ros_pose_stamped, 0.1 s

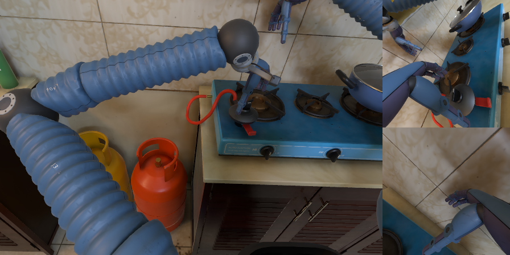R 840 -49 1195, 0 0 -100, 100 0 0, 116, tips 15 -27 139, 23 111 142, 6 111 142, -11 111 137. L 554 86 1099, 11 -10 -99, -76 63 -14, 116, tips 15 27 139, 23 -111 142, 6 -111 142, -10 -112 137. Camera 27 284 1457, 73 -4 -68, 0 -100 6
right_pose: {position: {x: 0.8402, y: -0.0492, z: 1.1948}, orientation: {x: -0.707, y: -0.707, z: 0.002, w: 0.000}}
right_gripper: {position: 0.1162}
right_thumb: {thumb_x: 0.0150, thumb_y: -0.0270, thumb_z: 0.1387}
right_index: {index_x: 0.0231, index_y: 0.1107, index_z: 0.1422}
right_middle: {middle_x: 0.0061, middle_y: 0.1109, middle_z: 0.1421}
right_ring: {ring_x: -0.0106, ring_y: 0.1115, ring_z: 0.1375}
left_pose: {position: {x: 0.5541, y: 0.0857, z: 1.0985}, orientation: {x: -0.423, y: 0.903, z: -0.066, w: 0.028}}
left_gripper: {position: 0.1162}
left_thumb: {thumb_x: 0.0151, thumb_y: 0.0269, thumb_z: 0.1388}
left_index: {index_x: 0.0230, index_y: -0.1109, index_z: 0.1422}
left_middle: {middle_x: 0.0060, middle_y: -0.1109, middle_z: 0.1421}
left_ring: {ring_x: -0.0105, ring_y: -0.1116, ring_z: 0.1374}

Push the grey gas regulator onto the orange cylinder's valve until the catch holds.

right_pose: {position: {x: 0.8402, y: -0.0492, z: 1.1948}, orientation: {x: -0.707, y: -0.707, z: 0.001, w: 0.000}}
left_pose: {position: {x: 0.5540, y: 0.0859, z: 1.0948}, orientation: {x: -0.421, y: 0.904, z: -0.067, w: 0.030}}
